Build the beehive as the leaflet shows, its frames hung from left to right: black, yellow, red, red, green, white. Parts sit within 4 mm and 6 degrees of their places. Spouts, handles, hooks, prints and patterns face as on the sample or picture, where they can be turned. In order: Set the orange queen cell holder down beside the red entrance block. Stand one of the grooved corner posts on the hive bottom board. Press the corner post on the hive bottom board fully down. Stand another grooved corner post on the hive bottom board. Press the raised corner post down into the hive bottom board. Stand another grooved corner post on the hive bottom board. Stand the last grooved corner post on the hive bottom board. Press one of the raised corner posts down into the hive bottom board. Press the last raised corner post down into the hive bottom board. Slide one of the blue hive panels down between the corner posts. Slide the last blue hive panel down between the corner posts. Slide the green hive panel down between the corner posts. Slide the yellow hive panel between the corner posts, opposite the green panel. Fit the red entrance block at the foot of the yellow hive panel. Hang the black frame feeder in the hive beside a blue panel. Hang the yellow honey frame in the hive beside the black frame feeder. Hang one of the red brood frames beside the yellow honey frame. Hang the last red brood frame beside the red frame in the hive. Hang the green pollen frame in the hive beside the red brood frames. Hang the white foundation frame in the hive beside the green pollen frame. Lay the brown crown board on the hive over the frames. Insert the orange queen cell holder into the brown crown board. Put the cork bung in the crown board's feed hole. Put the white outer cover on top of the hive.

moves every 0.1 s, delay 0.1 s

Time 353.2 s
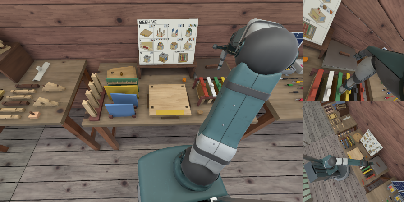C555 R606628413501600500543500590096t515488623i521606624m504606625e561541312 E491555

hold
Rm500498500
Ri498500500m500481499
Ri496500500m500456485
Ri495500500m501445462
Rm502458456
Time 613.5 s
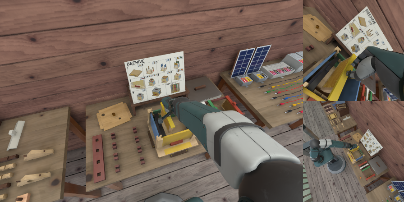C552 R525651348512599504469500595008t515530624i515561625m507545563e541543250 E570553

R499538499
R500525499
R500512500
hold
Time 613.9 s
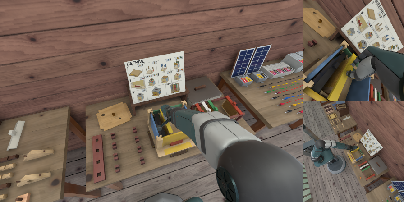C552 R524666348512599504469500595008t515530624i515561625m507545563e539549259 E570553

hold
R500499499
hold
hold
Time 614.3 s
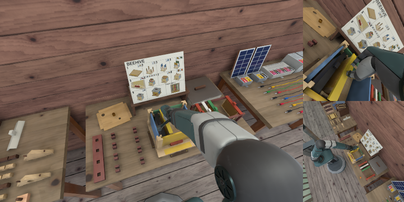C552 R524666348512599504469500595008t515530624i515561625m507545563e539550259 E570553

hold
R500501500500501500500
R500502500499501501500
R500505500
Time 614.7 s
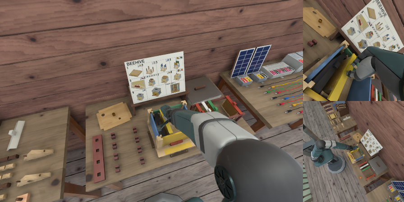C552 R524666348512599504470500595008t515530624i515561625m507545563e539550259 E570553

R500507499
R500510499
R500512500
R500512500
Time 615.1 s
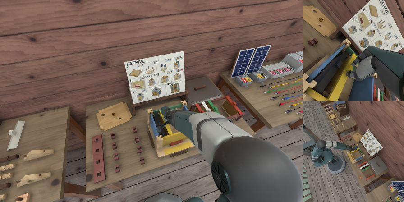C552 R524670348512599503470500595008t515530624i515561625m507545563e539551261 E570553

R500511500
R500510500
R500509500
hold
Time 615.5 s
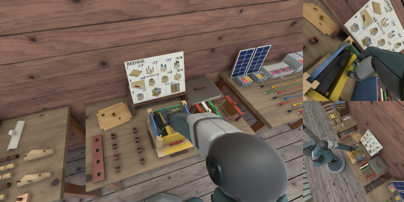C552 R524675348512599503470500595008t515530624i515561625m507545563e539554264 E570553

hold
hold
hold
hold
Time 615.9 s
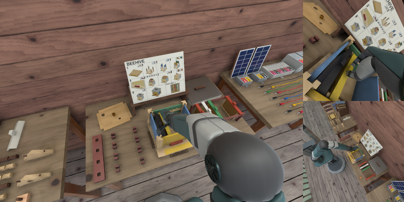C552 R524675348512599503470500595008t515530624i515561625m507545563e538555265 E570553

R500500500t500508498i501492498
Rt500501500i500499500
Rt500498500i500502500
Rt500496500i500504500
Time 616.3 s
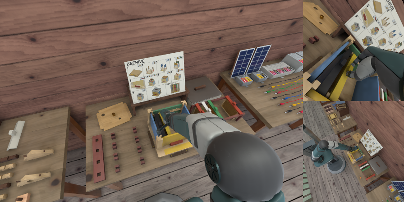C552 R524676348512599503470500595010t515529625i515563626m507545563e538555265 E570553

Rt500490499i500511499m500500502
Rt500489500i500512500m500497504
Rt500494500i500508500m500498507
Rm500498508
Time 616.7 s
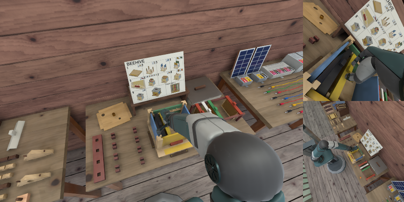C552 R524676348512599503470500595024t515519624i515574625m507543565e538555265 E570553

Rm499500506
Rm499501504
Rm500501503
hold
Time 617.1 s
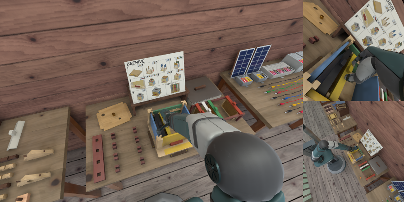C552 R524676348512599503470500595025t515519624i515575626m506543573e538555265 E570553

R500496499i500499500
R500490499
R500483500500501501500
R501479501500502501500
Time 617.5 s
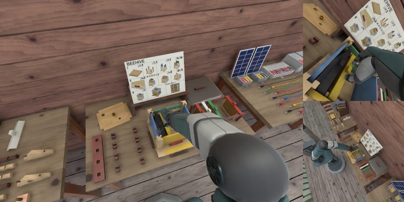C552 R524673348511599503470500595025t515519624i515574626m507543574e539554263 E570553

R501479501500503502500
R500482501500504503500
R500488501500504503500
hold
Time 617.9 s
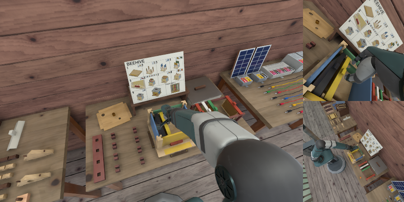C552 R524665349508600503475499597025t515519624i515574626m507543574e539550259 E570553

hold
hold
R500499500 B502500499
B507500499
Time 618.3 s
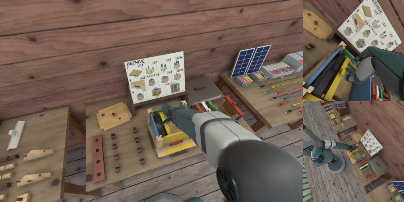C552 R524664349507600503476499597025t515519624i515574626m507543574e540549259 E570553

B515500498
B524500498
B532500497
B539500496
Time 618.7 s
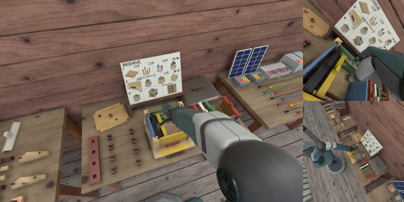C552 R524664349508600503476499597025t515519624i515574626m507543574e538549258 E570553

B545500495
B552500495
B558500494
B563500494
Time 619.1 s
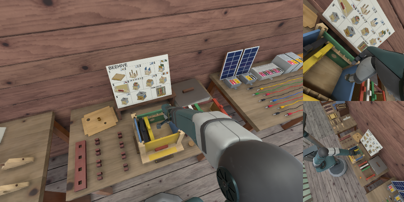C552 R524664349508600503476499597025t515519624i515574626m507543574e537549258 E570553

B567499493
B570499493
B573499493
B574500495
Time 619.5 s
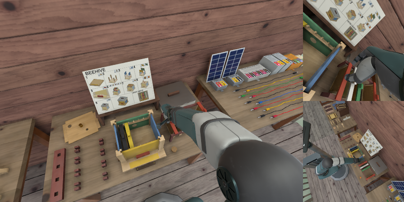C552 R524664349507600503476499597025t515519624i515574626m507543574e536549257 E570553

B574500494
B574500493
B573499491
B570499492
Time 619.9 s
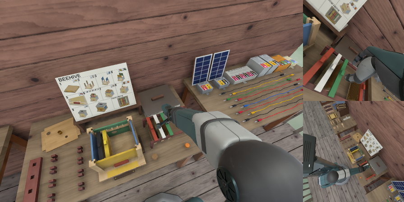C552 R524664349507600503476499597025t515519624i515574626m507543574e536549257 E570553

B566499494
B563500496
B558500496
B552500495
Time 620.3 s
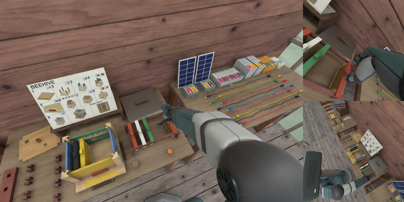C552 R524664349507600503476499597025t515519624i515574626m507543574e537549258 E570553

B546500494
B539500496
B531500497
B523500497
